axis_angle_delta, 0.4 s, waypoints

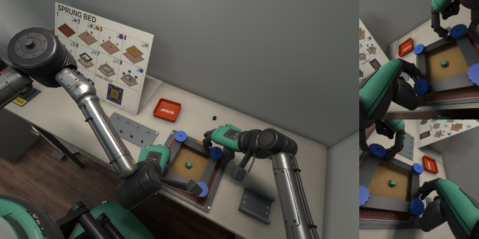R 535 -156 57, 0 0 -100, 11 99 0, 49, tips 15 15 124, 24 78 125, 7 79 125, -10 40 66, -22 39 59. L 383 -65 56, 0 0 -100, -84 -54 0, 37, tips 15 -20 125, 23 -72 125, 6 -72 125, -10 -40 66, -21 -39 60. Base. Camera 257 -211 603, 45 34 -83, 65 -76 4

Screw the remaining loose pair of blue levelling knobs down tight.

right position: 0.0 0.0 0.0; gripper: 4.9; thumb: 0.0 0.0 0.0; index: 0.0 0.0 0.0; middle: 0.0 0.0 0.0; ring: 0.0 0.0 -0.1; little: 0.0 0.0 0.0
left position: 0.0 0.0 0.0; rotation: 0.01 0.00 -1.00 24.2; gripper: 1.9; thumb: 0.2 -2.6 -0.7; index: -0.1 1.1 -0.2; middle: 0.0 1.2 -0.4; ring: 0.0 0.0 -0.3; little: 0.1 0.0 -0.3
base: 0.0 0.0 0.0
